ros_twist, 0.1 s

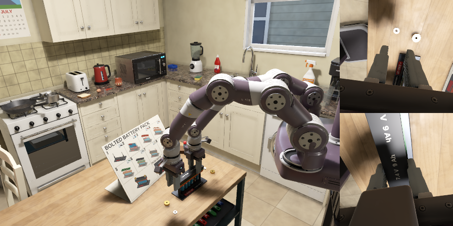R 498 66 92, -1 0 -100, 95 -32 -1, 37. L 506 282 156, -1 0 -100, 95 -32 -1, 29. Base. Camera 117 982 831, 44 -80 -40, -89 -46 -5

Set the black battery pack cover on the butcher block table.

right_twist: {linear: {x: 0.002, y: 0.000, z: 0.026}, angular: {x: 0.00, y: 0.00, z: 0.00}}
right_gripper: {position: 0.029}
left_twist: {linear: {x: 0.000, y: 0.000, z: 0.000}, angular: {x: 0.00, y: 0.00, z: 0.00}}
left_gripper: {position: 0.029}
cmd_vel: {linear: {x: 0.000, y: 0.000}, angular: {z: 0.00}}
